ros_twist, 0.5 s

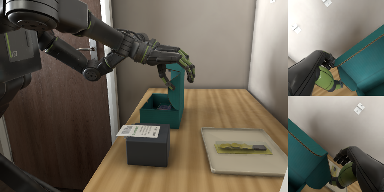R 654 -82 185, 45 0 -89, 89 0 45, 44, tips 15 17 124, 21 76 125, 4 76 125, -13 77 122, -27 79 110. L 685 180 185, 43 -14 -89, -86 24 -45, 45, tips 16 -17 125, 20 -76 125, 4 -77 125, -13 -77 122, -28 -79 109. Base. Camera 551 -797 347, -3 96 -28, 100 2 -3

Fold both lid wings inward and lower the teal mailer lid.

right_twist: {linear: {x: 0.004, y: 0.062, z: -0.008}, angular: {x: 0.13, y: 0.08, z: 0.45}}
right_gripper: {position: 0.043}
right_thumb: {thumb_x: 0.002, thumb_y: 0.000, thumb_z: 0.002}
right_index: {index_x: 0.000, index_y: 0.000, index_z: 0.000}
right_middle: {middle_x: 0.000, middle_y: 0.000, middle_z: 0.000}
right_ring: {ring_x: 0.000, ring_y: 0.000, ring_z: 0.000}
right_little: {little_x: 0.000, little_y: 0.000, little_z: 0.000}
left_twist: {linear: {x: -0.012, y: -0.061, z: -0.005}, angular: {x: -0.10, y: 0.10, z: -0.44}}
left_gripper: {position: 0.042}
left_thumb: {thumb_x: -0.003, thumb_y: -0.003, thumb_z: 0.001}
left_index: {index_x: 0.000, index_y: 0.000, index_z: 0.000}
left_middle: {middle_x: 0.000, middle_y: 0.000, middle_z: 0.000}
left_ring: {ring_x: 0.000, ring_y: 0.000, ring_z: 0.000}
left_little: {little_x: 0.000, little_y: 0.000, little_z: 0.000}
cmd_vel: {linear: {x: 0.000, y: 0.000}, angular: {z: 0.000}}
